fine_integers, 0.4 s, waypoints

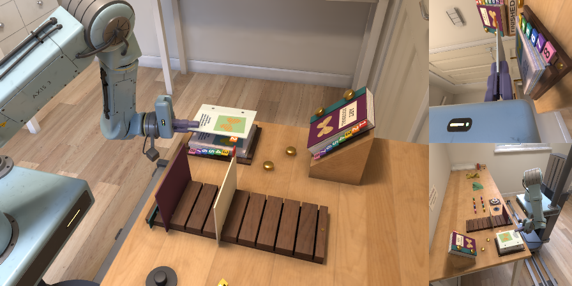R 380 405 72, 99 16 -1, 0 -5 -100, 2. Base. Camera 653 -213 611, -26 70 -66, 95 29 -6
37978,40487,7206,-13185,10732,-11189,166,0,0,0

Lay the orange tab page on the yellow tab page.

37971,40464,6450,-13197,10722,-11185,0,3,1,0
